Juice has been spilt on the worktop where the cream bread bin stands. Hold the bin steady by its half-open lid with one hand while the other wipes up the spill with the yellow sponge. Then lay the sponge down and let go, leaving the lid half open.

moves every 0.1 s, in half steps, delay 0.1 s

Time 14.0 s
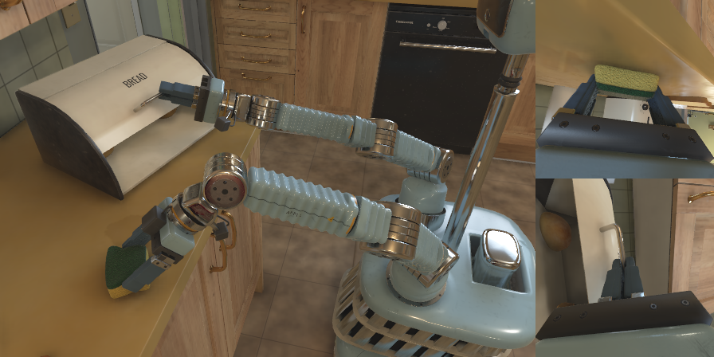C538 R442607466404472495529406482008e571653485 L442643372427565481525500403076e557639389

hold
hold
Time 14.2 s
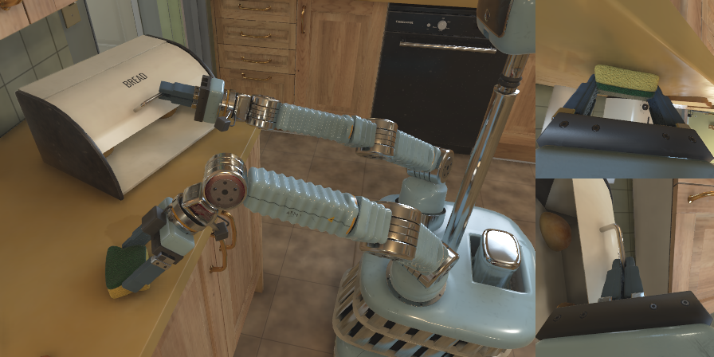C538 R442607466404472495529406482008e571653485 L441643372426565481525501403077e557639389

hold
hold
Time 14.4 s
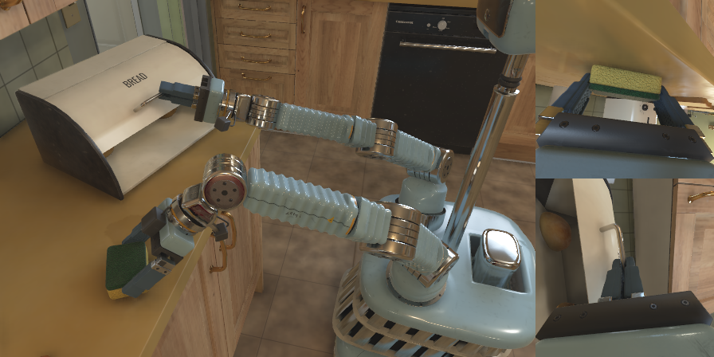C538 R442607466404472495529406482008e571653485 L441643371427565481525500403094e557639389

hold
hold
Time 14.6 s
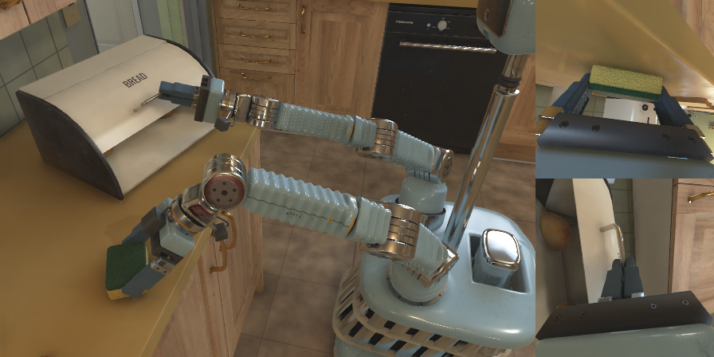C538 R442607466404472495529406482008e571653485 L441643371427565481525500403094e557639389

R504496502500500500519
hold
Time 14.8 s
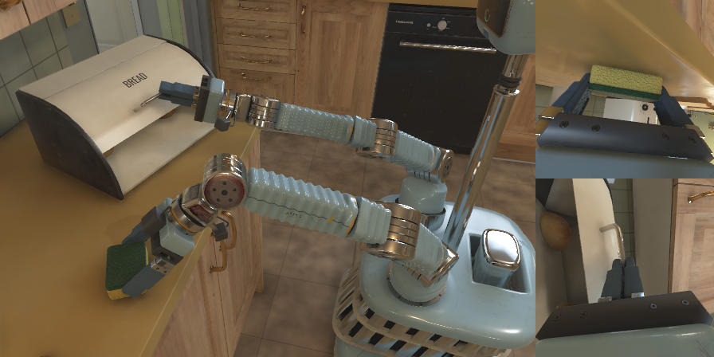C538 R442607466404472495529406482008e571653485 L441643371427565481525500403094e557639389

hold
hold
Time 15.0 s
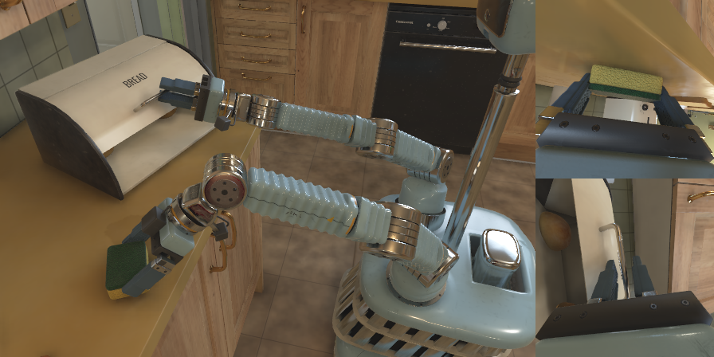C538 R442607466404472495529406482027e571653485 L441643371427565481525500403094e557639389

L508486503
L518470505
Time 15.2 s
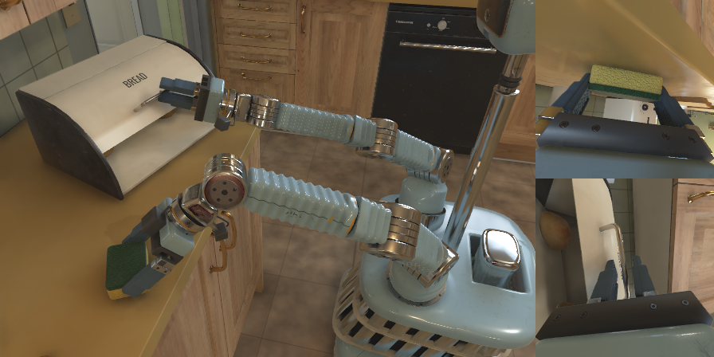C538 R442607466404472495528406482027e571653485 L441643371427565481525500403094e557639389

R512498501 L527452508
R530502502 L533442510
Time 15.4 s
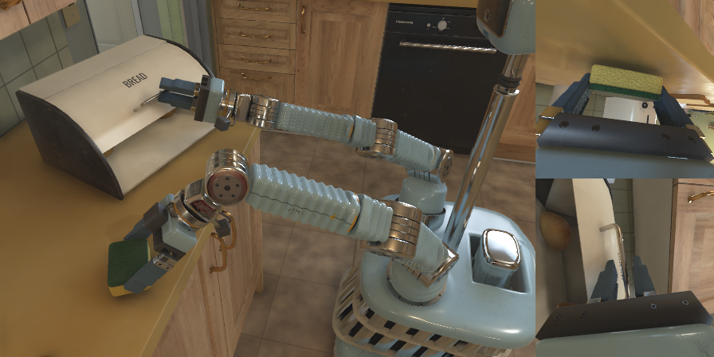C538 R442607466404472495528406482027e571653485 L443640372427565481525500403094e557638389

R552504502500500500510 L545438515e513488509
R570504505 L563436521
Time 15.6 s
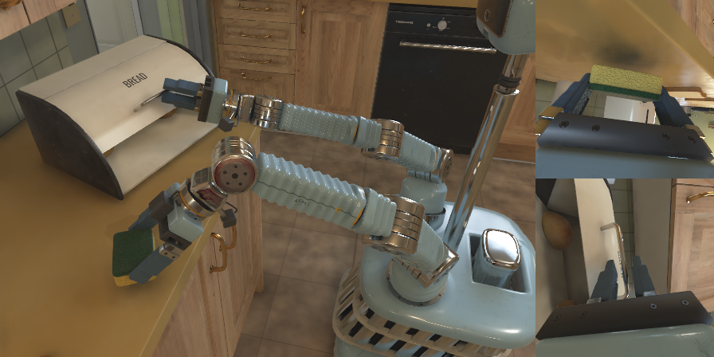C538 R445608466404472495529406482027e575652482 L446635373427565481525500403094e558637391

R586500508500500500540 L570440523
R601496511500502500539 L563454523
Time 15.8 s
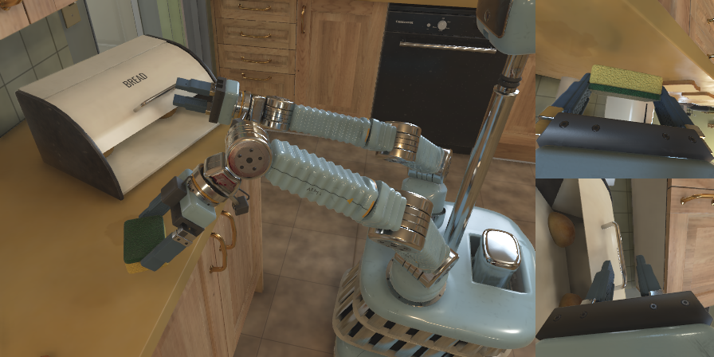C538 R452609466404472494529406482044e583650476 L453629375427565481525500403094e561635392

R599494511500502500540 L541470517
R582494508500500500529 L521486508
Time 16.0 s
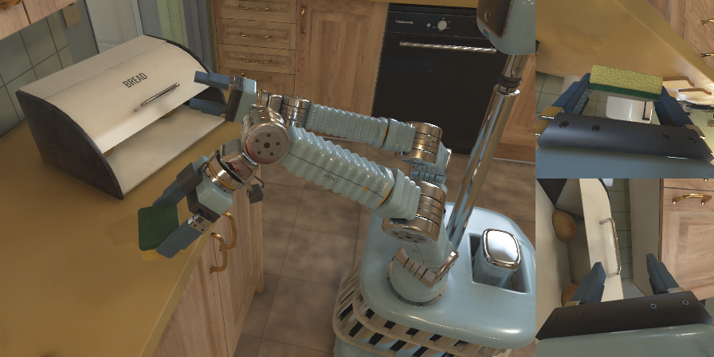C538 R463608467404472495529406481072e593647471 L458625377427565481525500403094e567631393

R548496508 L506496504
R522496504
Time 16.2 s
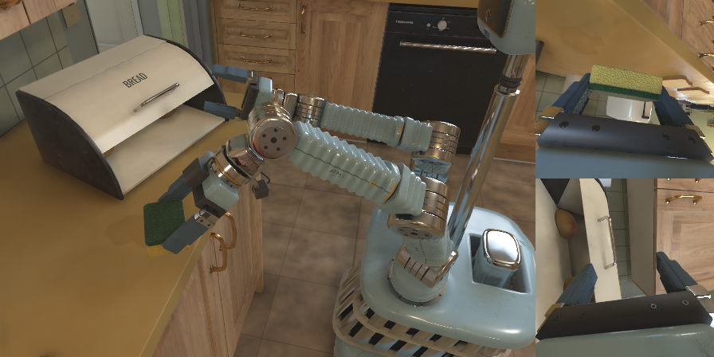C538 R470608468404472494529406481094e602645468 L460624377427565481525500403094e569630394

hold
hold
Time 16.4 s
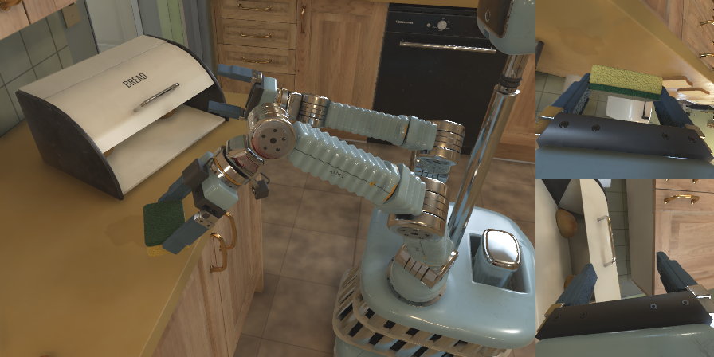C538 R471608468404472494529406481094e605645467 L459624377427565481525500403094e569630394

hold
hold
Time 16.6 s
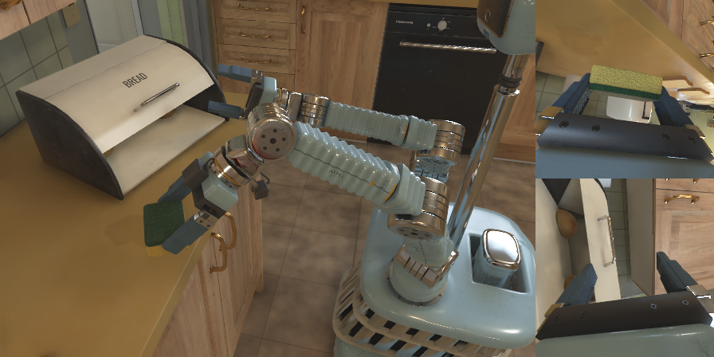C538 R471608468404472494529406481094e605645467 L459624377427565481525500403094e569630394

R500502498500498496484 L501496514500508500490
R498506494501494492469 L500498528500516500500
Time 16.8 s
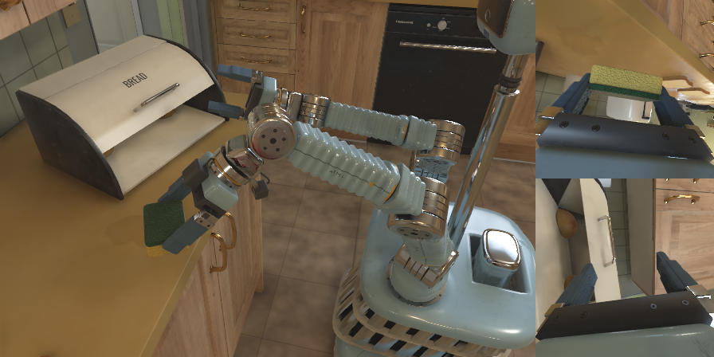C538 R471608468404472494528406481094e605645467 L459624377427565481525500403094e569630394

R496510494501490490500 L499500546500528500500
R497512490501486488473 L498502558500534500500
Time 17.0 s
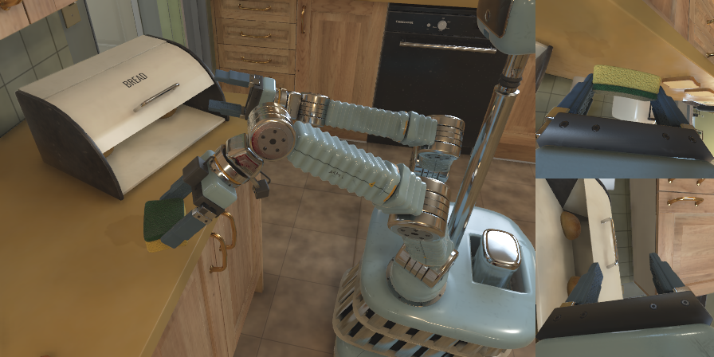C538 R470609467403475492526405482067e605643469 L459625381426565486518500402085e569630394

R495514488501484486500 L497504566500538500500
R495516486503482484482 L497504568500540500500
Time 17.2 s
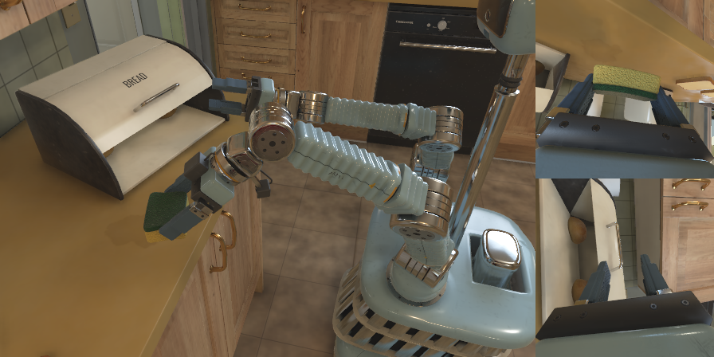C538 R470611466403479487523404483047e605639473 L459625387425565496506500400085e570630394

R493518485503480482500 L499502566500540502500
R493520485503480480482 L499504566500542500500
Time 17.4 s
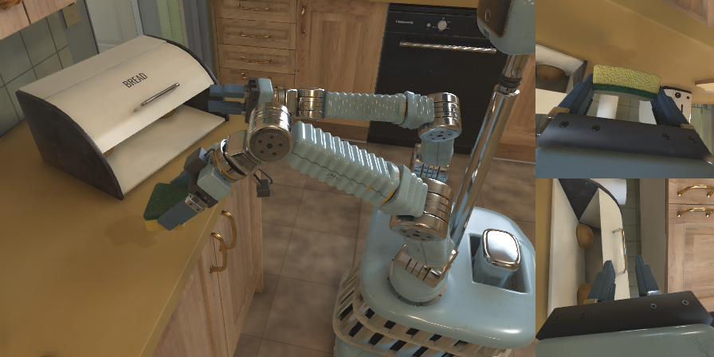C538 R469613465403485481519403483031e605635479 L458626393425565506492500400085e570630393

R495518486503480482500 L501506566500540500500e479518480
R495518486503480482483 L501506566500540500500
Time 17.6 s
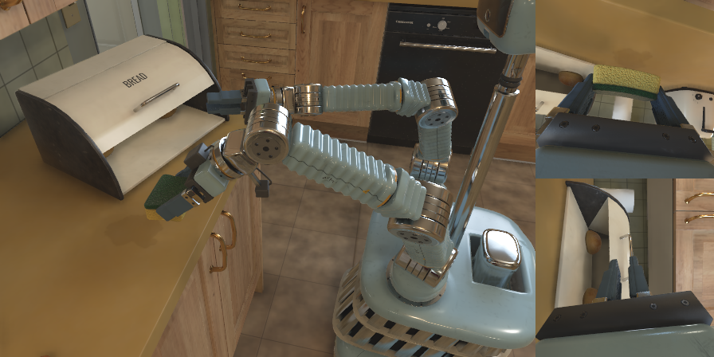C538 R468615463404491475513402483015e603630488 L458627400426565516479500402085e569631392

R497516488501482484500 L504506558500536500500
R499514490501484486500 L504506552500532500500
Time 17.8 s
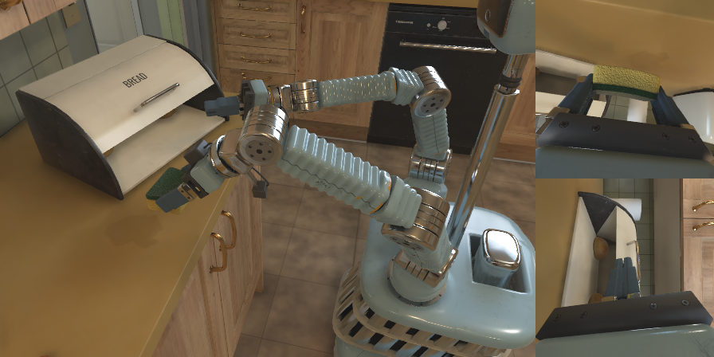C538 R467618461405497469509402482000e601627498 L458628406429565526466500406085e567633390

R499514488503486486500 L505506546500530500500
R499510490503486486500 L504506548500530500500
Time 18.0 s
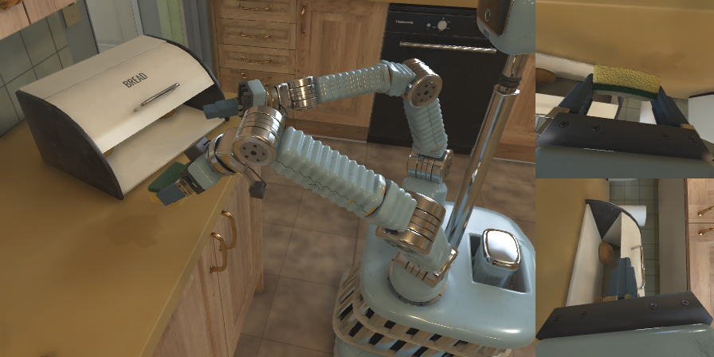C538 R466619460407502464505402482000e597625507 L458629411432565533456500410085e565634389

R501508492501484486500 L504508550500530500500
R501514488501482486500 L506510553500534500500
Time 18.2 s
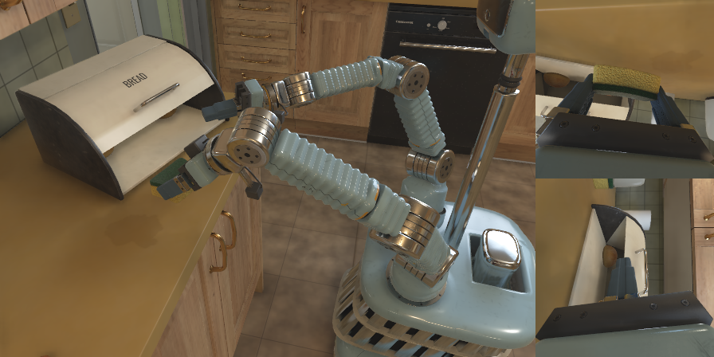C538 R466620459408506460501402481000e592626517 L458630416436565540447500415085e562636389

R499516486501480484500 L508512557500536500500
R497520482501480482500 L510514561500540500500
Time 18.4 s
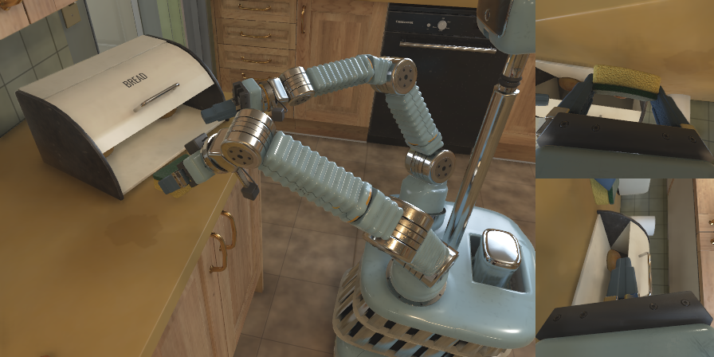C538 R465622458411511455498402481000e586628524 L458631421441565547438500422085e560637389

R497518484501480482500 L511516563500540500500
R499518482503480482500 L511516563502540500500
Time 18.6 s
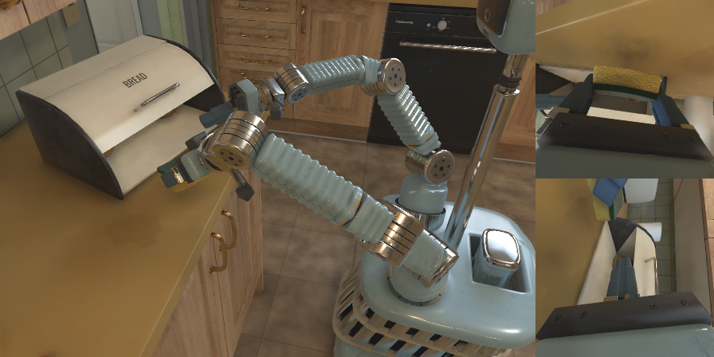C538 R465624457415517450493402480000e581632529 L459633427448565555427500431085e556640389

R499518484503480482500 L512516561502540500500
R499518484501478482500 L512518561500540500500
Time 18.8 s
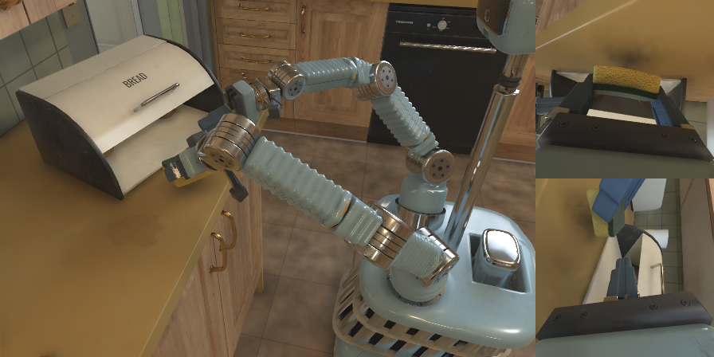C538 R464626455420522445488403478000e576635531 L460635433456565561419500441085e552642390

R497518486501480484500 L512518559500540500500
R497518486501480484500 L512518551500534500500
